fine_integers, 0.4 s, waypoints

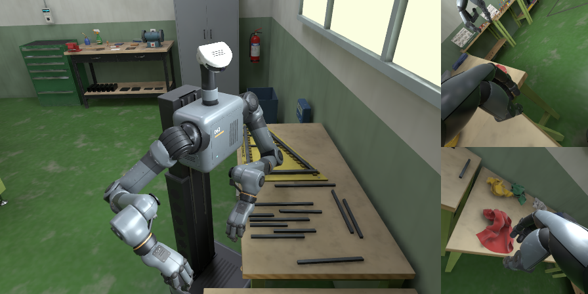R 302 -517 177, 5 1 -100, 98 18 5, 41, tips 17 18 124, 26 76 125, 6 76 125, -13 41 66. L 295 -202 71, 0 -6 -100, -8 99 -6, 16, tips 16 -30 123, 25 -63 124, 6 -63 124, -13 -40 67. Base. Camera 721 -850 909, -51 69 -51, 82 58 -4
30166,-51722,17686,19905,23907,688,4127,1660,1788,12378,2616,7571,12459,560,7559,12494,-1315,4061,6617,29481,-20231,7092,-1332,31354,-935,1603,1622,-3033,12331,2496,-6296,12436,560,-6277,12448,-1312,-4033,6652,0,0,0

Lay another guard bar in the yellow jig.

30098,-51706,17615,19905,23898,694,4152,1649,1739,12303,2575,7635,12457,560,7563,12490,-1334,4059,6628,29459,-20321,7104,-1390,31354,-989,1531,1626,-3014,12335,2478,-6301,12433,560,-6207,12475,-1319,-4037,6620,-132,-17,2389
